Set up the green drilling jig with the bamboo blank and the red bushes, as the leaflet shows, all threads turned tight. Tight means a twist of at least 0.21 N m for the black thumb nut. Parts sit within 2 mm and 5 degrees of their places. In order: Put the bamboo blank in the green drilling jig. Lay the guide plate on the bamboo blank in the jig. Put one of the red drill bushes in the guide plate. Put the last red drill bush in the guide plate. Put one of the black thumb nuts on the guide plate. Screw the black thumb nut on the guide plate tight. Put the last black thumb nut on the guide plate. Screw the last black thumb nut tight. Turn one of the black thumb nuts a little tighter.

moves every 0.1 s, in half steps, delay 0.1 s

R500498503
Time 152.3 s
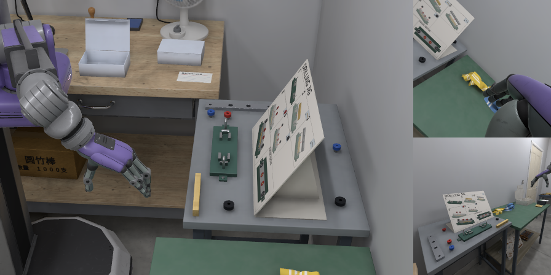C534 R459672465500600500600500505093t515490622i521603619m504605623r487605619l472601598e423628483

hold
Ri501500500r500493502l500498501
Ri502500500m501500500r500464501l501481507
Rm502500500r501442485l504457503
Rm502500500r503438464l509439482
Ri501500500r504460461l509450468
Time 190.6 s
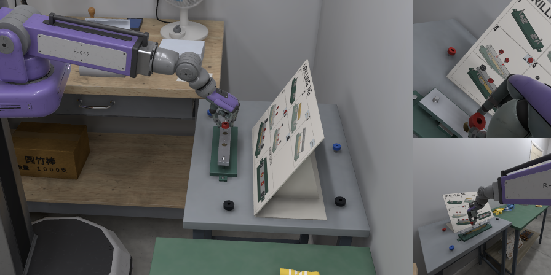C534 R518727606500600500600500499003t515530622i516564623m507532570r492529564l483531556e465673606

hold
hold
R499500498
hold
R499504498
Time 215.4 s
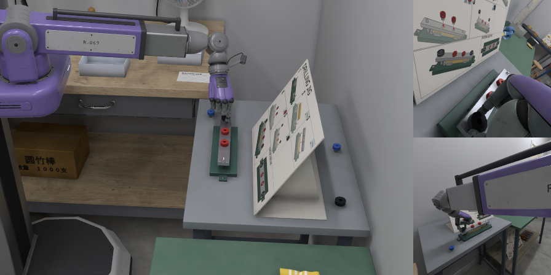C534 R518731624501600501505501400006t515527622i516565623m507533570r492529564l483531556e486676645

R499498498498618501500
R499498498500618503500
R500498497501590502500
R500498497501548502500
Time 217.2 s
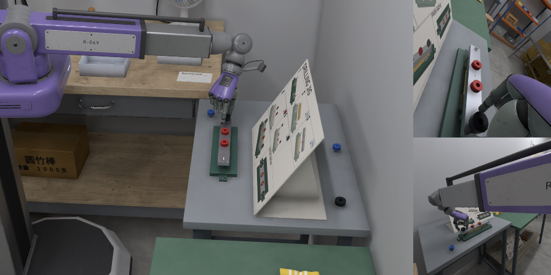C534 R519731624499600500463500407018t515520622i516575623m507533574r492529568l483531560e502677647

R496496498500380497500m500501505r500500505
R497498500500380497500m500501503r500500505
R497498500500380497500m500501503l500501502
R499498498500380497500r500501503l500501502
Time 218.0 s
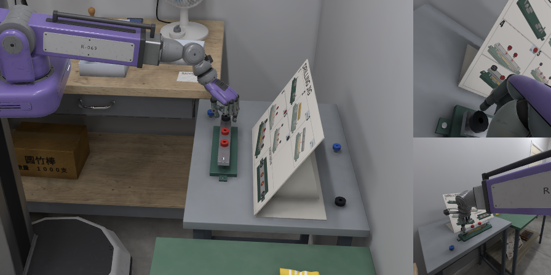C534 R518731625498600499595501468023t515518622i515577623m506536585r492531578l482532569e467676628

R499496496503396498500
R500496497503392498500
R502498499503388498500
R502498499503382500500
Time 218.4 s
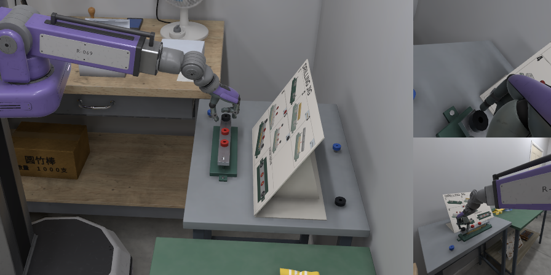C534 R518731624499600499593501538024t515518622i515577623m506537586r492532579l482532570e470676613

R502496499503380500500
R500496497503378500500t500503500i500497500
R500498497504380502500t500505500i500495500
R500498497502380503500
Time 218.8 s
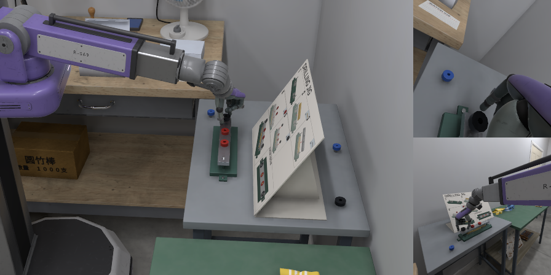C534 R519731624501600499537501593023t515519622i515576623m506537586r492532579l482532570e487676602

R500498497501380502500t500504500i500495500
R499498498501378502500t500504500i500496500
R500498500500380503500t500504500i500496500
R500496500500402503500t500504500i500495500
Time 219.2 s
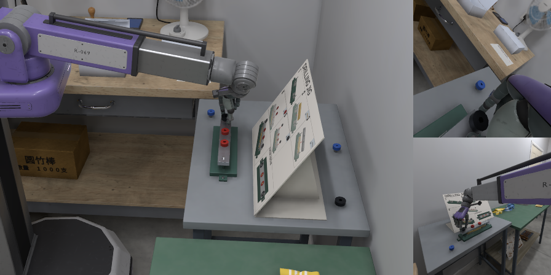C534 R519731624501600500457501590015t515524622i515571623m506537586r492532579l482532570e508677604

R500496500501444504500t500505500i500495500
R499498498500480503500t500505500i500499500
R499498498t500502500
Rt500506498i501491499m500499499r500499498
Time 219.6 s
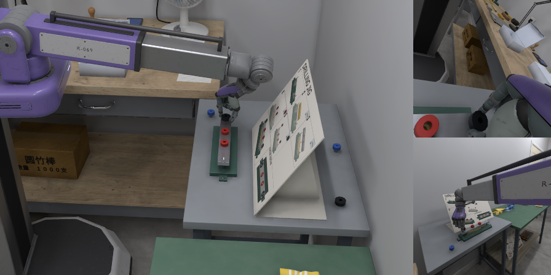C534 R519731624500600500422500563010t515528622i515568623m506537587r492532579l482532570e518677611

R497498500500504500500t501512496i502484497m500498496r500499496l501500497
R497498500500540500500t501518493i503478495l501499496
R498498497500584500500i503480495m500498496r500499496l502499496
R498498497500612500500t502518494i503480495m500498496r500499496l502499496
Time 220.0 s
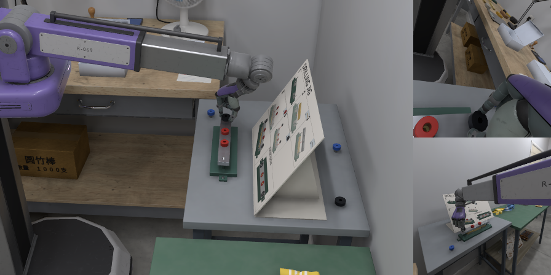C534 R519731624500600500428500569007t515529622i515567623m506535584r492531576l482532568e516677610

R499498498502620499500t503518494m500498496r500499496l501500496
R499498498502620499500m500499496r500499496l501499496
R499498498500622497500t504518494m500499496r500499496l501499496
R499498498500620497500m500499496r500499496l501500496
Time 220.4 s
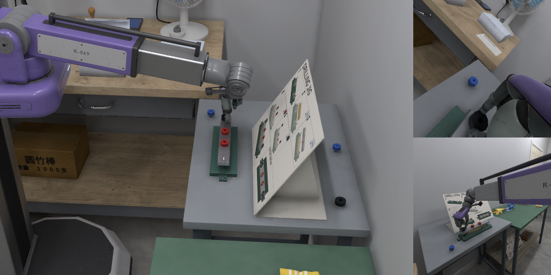C534 R519731624499600499497500600006t514529622i515566623m507533579r492530572l484531562e499677601

R499498498500620497500m500499496r500499496
R499498498500620497500m500499496r500499496
R497498500499620498500m500499496r500500496l500500499
R497498500499614498500
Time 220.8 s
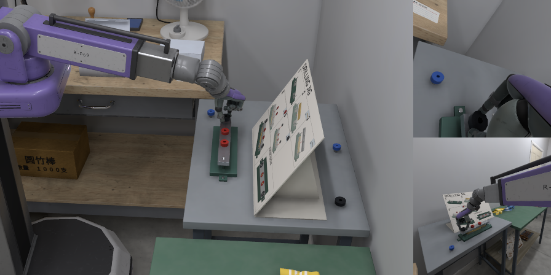C534 R519731624499600500571501570005t515529622i515566623m507532575r492529568l484531558e478676605

R497498500498610497500m500500497r500500497l500500499
R499498498498606497500
R499498498498604497500m500501498r500500497
R500498500499606498500
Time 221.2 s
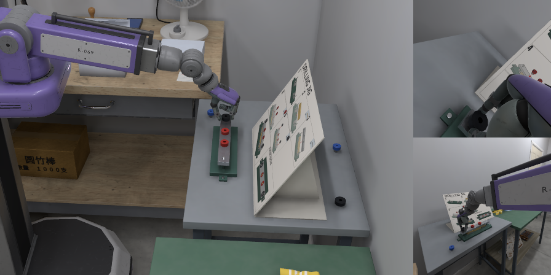C534 R519731624499600501600501494005t515529622i515566623m507532571r492528565l484531557e466676623

R500498500499612498500
R500498500497618500500
R500498500497620500500
R500498500497620500500
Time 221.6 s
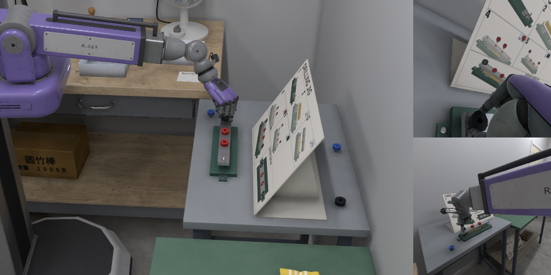C534 R518731624500600502575501434005t515529622i515566623m507533570r492528565l484531556e471676635

R499498498496620501500
R500498497497620502500
R502498499500620503500
R500498500500622503500
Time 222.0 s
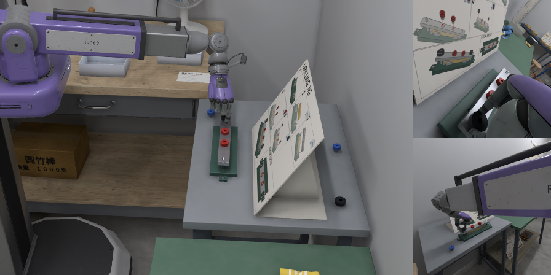C534 R518731624501600500504500400006t515529622i515566623m507533570r492528565l484531556e489677646

R499498498500622503500
R500498497500604503500
R500498497500560503500
R499498498501524502500
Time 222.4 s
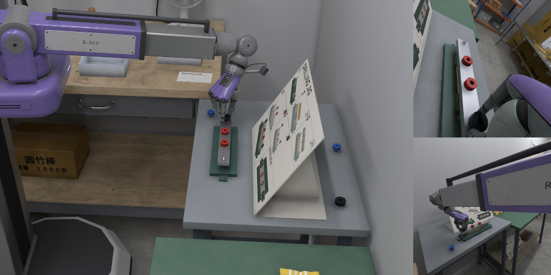C534 R519731624501600500432500427005t514529622i515566623m507533570r492528565l484531556e510677643

hold
hold
R499496498t504516494i502484496
Rt502507498i501493499r500500499
R499494498t500499500i500501500r500500501
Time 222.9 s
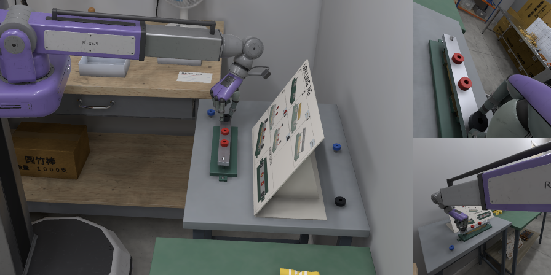C534 R519731624500600500425500434006t514529622i515566623m507533570r492528565l484531556e512677642

Rr499500500
R499496498t500499500r500500499
R499498498500492500500i500501500r500500499
R499500498500454500500t500498500i500502500
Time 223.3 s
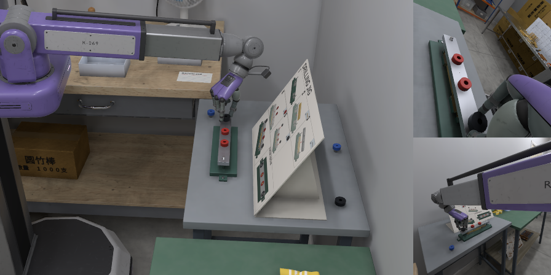C534 R519730624500600500425500434009t514527622i515568623m507533570r492528565l484531556e512677642

R499500498500412500500t500493500i500506500m500500503r500500502l500500502
R497498500499388498500t501491500i500510500m500500507r499501506l499500508
R497498500499380498500t501493500m500502511l499500507
R497498500499380498500t501497500i500504500m500502507l499501510
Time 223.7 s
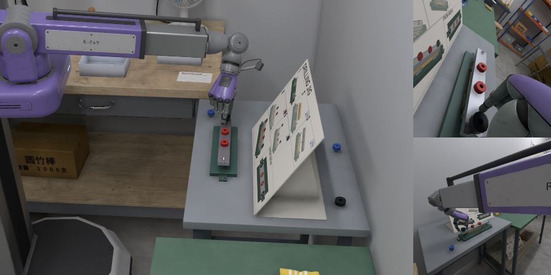C534 R519731624500600500473500404019t514520622i515575623m507533575r492529569l483530560e501677647

R497498500499380498500m500501504r500501503
R497496500500380497500i500498500m500501503r500501503
R496496498502380499500r500501503l500502504
R496498498502378499500i500499500m500501503r500501503l501501502
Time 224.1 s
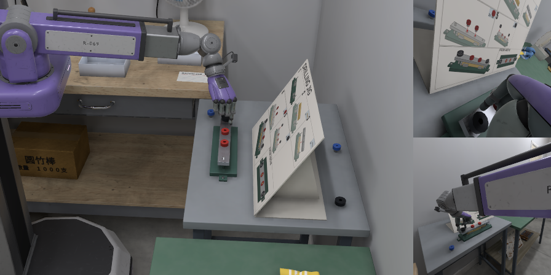C534 R519731625499600500552501414022t515518622i515577623m507534581r492530574l482531568e480676643

R496498498500382497500m499501503r500501503l501501502
R498498497502386496500m499501503l501501502
R499496496502392496500m500501503
R499496496502394496500
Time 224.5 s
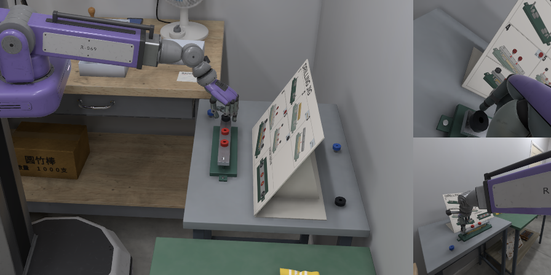C534 R518731625498600499597501477023t515518622i515577623m506535585r492531578l482532570e467676628

R500496497503396498500m500501502
R500498497503394498500
R500498497504388499500
R500496497503382500500
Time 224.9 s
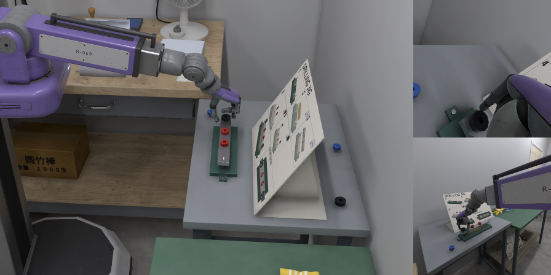C534 R518731624500600499589501546023t515518622i515577623m506536587r492532578l482533570e470676613

R502496499503378500500
R502498499503380500500t500503500i500492500
R500498497504380502500t500505500i500490500
R500498497502378503500i500490500
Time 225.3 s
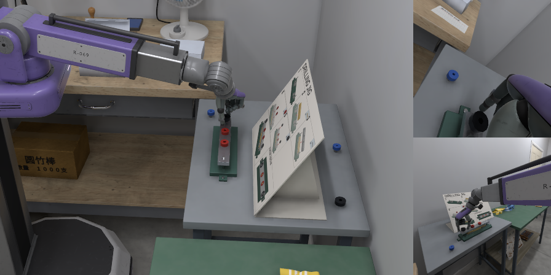C534 R518731624501600499528501596020t515519622i515573623m506536587r492532578l482533570e487677602

R500498497501380502500t500505500i500492499
R500496500501380502500t500504500i500498500
R499496498500380503500t500505500
R499496498501400504500t500505500
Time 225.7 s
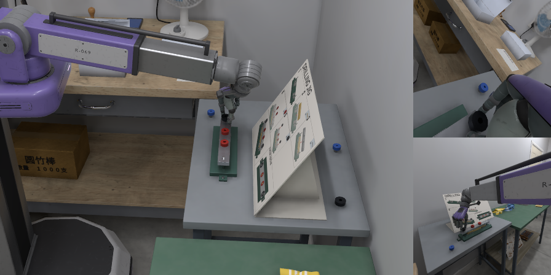C534 R519731625501600500449501586012t515525622i515568623m506536587r492532578l482533570e508677604

R499498498501442504500t500505500
R499498498t500502500
Rt500506498i501492499m500499499r500499499l500500499
Rt501513495i502485497m500498496r500499496l501499497
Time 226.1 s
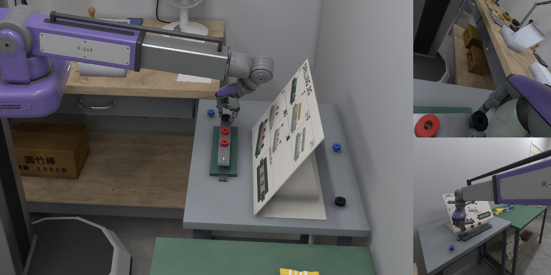C534 R519731624500600500422500563009t515528623i515568623m506536587r492532578l482533570e518677611

R499498498500504500500t501518493i503479495l501499496
R499498498500540500500m500498496r500499496l502499496
R499498498499584498500t501518494m500498496r500499496l502499496
R499498498499612498500m500498496r500499496l502500496
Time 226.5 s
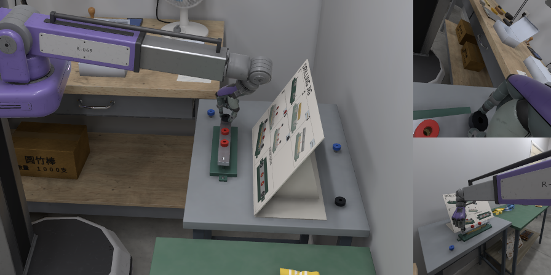C534 R519731624499600500433500574006t515529622i515566623m506534583r492530574l483531566e517678610

R499498498502620499500m501499496r500499496l501499496
R499498498502622499500m501499496r500499496l501499496
R499498498502622499500m500499496r500499496l500499496
R499498498500622497500t502518494m500499496r500499496
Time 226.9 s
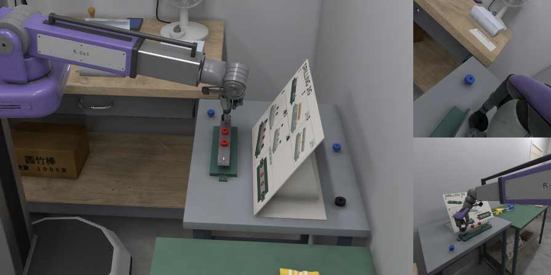C534 R519731624499600500507501600005t515529622i515566623m507533578r492529570l484530561e499677601

R499498498500622497500m500499496r500499496
R499498498499620498500m500499496r500500496l500501499
R499498498499620498500
R499498498498616497500m500500497r500500497l500501499
